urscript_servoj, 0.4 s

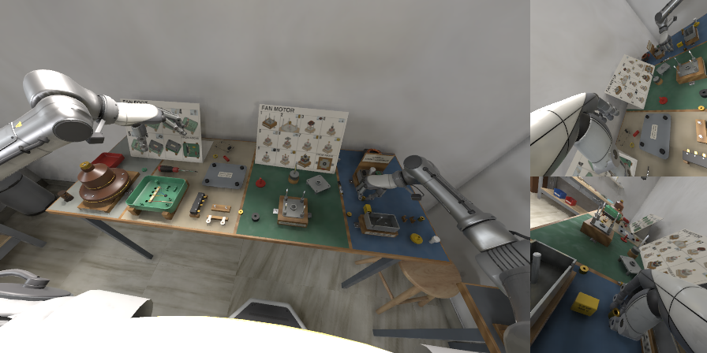R joints 33 50 -30 74 95 -70 -68, 641 -375 18, 1 5 -100, 26 96 6, 7, tips 16 38 134, 26 63 136, 6 58 135, -11 43 67. L joints 9 81 4 133 77 -61 1, 541 384 339, 26 8 -96, -71 69 -14, 104, tips 9 10 133, 25 -112 135, 7 -113 135, -11 -113 131. Torso joints 786. Base. Head 7 49. Camera 132 10 682, 65 8 -75, 13 -99 0
servoj([0.5777, 0.8711, -0.5209, 1.2859, 1.6602, -1.2159, -1.1869]) # right
rq_move(238) # right
set_thumb([0.016, 0.038, 0.134]) # right
set_index([0.026, 0.063, 0.136]) # right
set_middle([0.006, 0.058, 0.135]) # right
set_ring([-0.011, 0.043, 0.067]) # right
servoj([0.1570, 1.4079, 0.0674, 2.3216, 1.3450, -1.0579, 0.0093]) # left
rq_move(0) # left
set_thumb([0.009, 0.010, 0.133]) # left
set_index([0.025, -0.112, 0.135]) # left
set_middle([0.007, -0.113, 0.135]) # left
set_ring([-0.011, -0.113, 0.131]) # left
set_torso([0.786])
set_base([0.000, 0.000, 0.0000])
set_head([0.1290, 0.8498])

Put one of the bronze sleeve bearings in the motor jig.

servoj([0.5760, 0.8932, -0.5117, 1.3273, 1.6649, -1.2259, -1.1548]) # right
rq_move(255) # right
set_thumb([0.016, 0.045, 0.132]) # right
set_index([0.025, 0.058, 0.134]) # right
set_middle([0.006, 0.056, 0.134]) # right
set_ring([-0.011, 0.044, 0.063]) # right
servoj([0.1555, 1.4080, 0.0688, 2.3223, 1.3451, -1.0576, 0.0094]) # left
set_base([0.000, 0.000, -0.0004])
